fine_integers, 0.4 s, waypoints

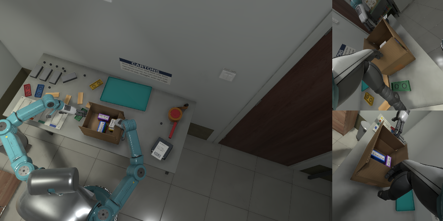R 605 -23 173, 8 -13 -99, 18 98 -11, 43, tips 15 17 125, 21 76 126, 4 75 125. L 525 322 164, 7 11 -99, -41 91 7, 96, tips 15 36 107, 21 -127 108, 4 -130 108. Base. Camera 188 -432 1758, 39 12 -91, 47 -88 8
60513,-2255,17255,2621,30305,-1802,4335,1529,1699,12462,2073,7609,12569,435,7458,12536,52488,32218,16415,-6362,29841,1379,9600,1544,3599,10663,2075,-12744,10813,373,-12996,10805,0,0,0

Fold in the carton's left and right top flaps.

59504,2439,14000,2586,30305,-1781,4619,1544,1663,12466,2154,7786,12555,386,7834,12527,53346,28053,12864,-6363,29829,1368,9600,1523,3596,10654,2165,-13111,10611,387,-13085,10826,-5,-3,-1
